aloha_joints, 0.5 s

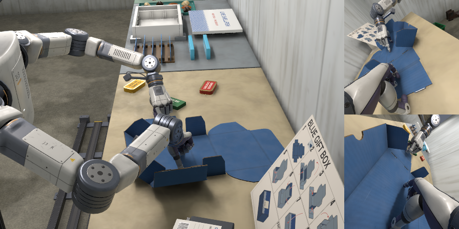R joints 61 32 -75 91 72 -49 -34, 580 -36 12, 28 -3 -96, 14 99 1, 75, tips 15 -15 122, 15 107 123, 6 44 74, -10 40 66, -22 39 59. L joints 63 58 -79 84 118 -57 -73, 534 262 0, 2 -9 -100, -15 98 -10, 31, tips 16 -15 107, 16 -77 107, 6 -44 74, -10 -41 66, -22 -39 59. Torso joints 651. Base. Camera 419 -1236 843, 10 87 -48, 99 -13 -4
[1.091, 1.008, -1.380, 1.458, 2.067, -0.988, -1.269, 0.32, 0.016, -0.015, 0.107, 0.016, -0.077, 0.107, 0.006, -0.044, 0.074, -0.010, -0.041, 0.066, -0.022, -0.039, 0.059, 1.071, 0.560, -1.309, 1.580, 1.259, -0.859, -0.600, 0.78, 0.015, -0.015, 0.122, 0.015, 0.107, 0.123, 0.006, 0.044, 0.074, -0.010, 0.040, 0.066, -0.022, 0.039, 0.059, 0.651, 0.000, 0.000, 0.000]

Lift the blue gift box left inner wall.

[1.107, 1.015, -1.331, 1.479, 2.121, -1.025, -1.256, 0.29, 0.016, -0.018, 0.107, 0.016, -0.078, 0.107, 0.006, -0.044, 0.075, -0.010, -0.041, 0.066, -0.021, -0.039, 0.060, 1.042, 0.551, -1.321, 1.536, 1.280, -0.839, -0.642, 0.62, 0.024, 0.006, 0.127, 0.020, 0.092, 0.127, 0.007, 0.043, 0.074, -0.010, 0.040, 0.067, -0.022, 0.039, 0.060, 0.650, 0.000, 0.000, 0.000]
